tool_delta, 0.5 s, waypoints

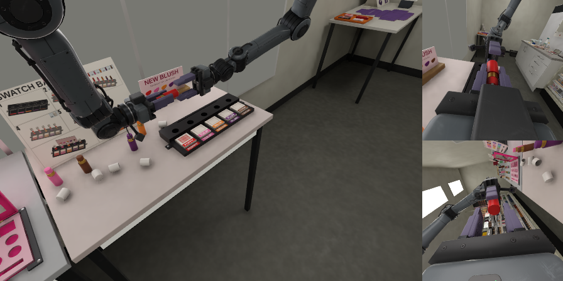R -121 363 659, -73 0 -69, 0 100 0, 46. L -160 365 623, 74 1 68, 68 0 -74, 26. Base. Camera 598, -3 67 74, 100 4 0

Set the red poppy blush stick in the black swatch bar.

R502500446500500500500 L460485514500443499474 B500500500
